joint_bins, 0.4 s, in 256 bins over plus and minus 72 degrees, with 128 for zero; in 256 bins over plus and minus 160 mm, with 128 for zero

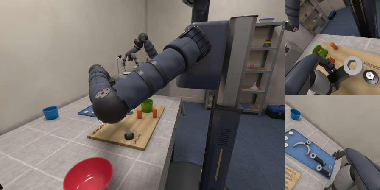R joints 45 34 -11 117 39 -114 25, 529 -280 1057, 0 0 -100, 100 0 0, 96, tips 15 -12 123, 23 106 124, 6 106 125, -10 40 66, -21 39 59. L joints 50 48 -56 109 100 -85 -68, 397 149 888, 0 0 -100, 50 86 0, 23, tips 16 -26 125, 24 -63 126, 6 -64 125, -10 -43 56, -22 -42 51. Torso joints 682. Base. Camera 57 755 1185, 32 -89 -32, -94 -34 -2

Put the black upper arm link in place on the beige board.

128 128 128 128 128 128 128 255 128 128 128 128 128 128 128 128 128 128 128 128 128 128 128 124 129 127 126 126 131 125 22 128 128 128 128 128 128 128 128 128 128 128 128 128 128 128 128 128 128 128
